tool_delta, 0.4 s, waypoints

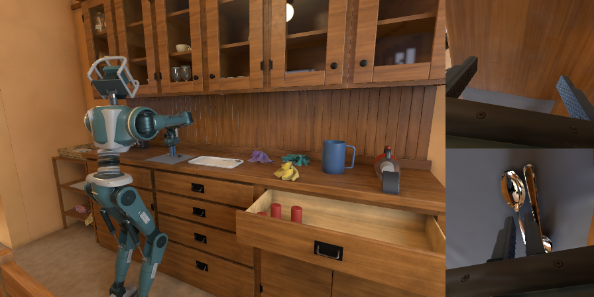R -388 390 1784, 0 100 0, 53 0 85, 13. L -633 295 1885, 1 100 0, 54 -1 84, 110. Base. Camera 599, -1 20 98, 100 3 0

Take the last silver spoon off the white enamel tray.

R499501469500500499505 L500500500 B500500500
